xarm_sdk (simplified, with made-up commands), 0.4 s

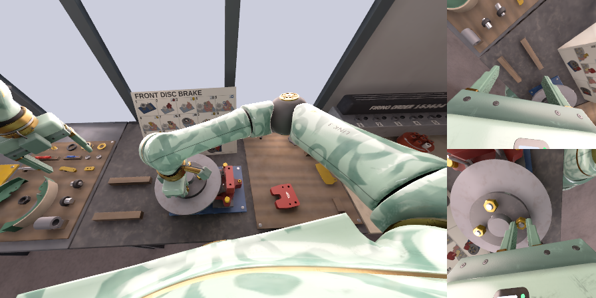R 321 72 134, 0 -1 -100, -99 15 0, 20. L 430 368 245, 0 0 -100, 53 -85 0, 89. Base. Head -12 54. Camera 117 -15 601, 57 -12 -81, -21 -98 0
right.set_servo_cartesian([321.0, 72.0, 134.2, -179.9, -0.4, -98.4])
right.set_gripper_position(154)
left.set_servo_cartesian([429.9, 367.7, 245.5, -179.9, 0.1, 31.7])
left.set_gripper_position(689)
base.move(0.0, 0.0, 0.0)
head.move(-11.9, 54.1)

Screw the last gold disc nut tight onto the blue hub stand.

right.set_servo_cartesian([321.4, 72.2, 134.5, -180.0, -0.4, -128.7])
right.set_gripper_position(0)
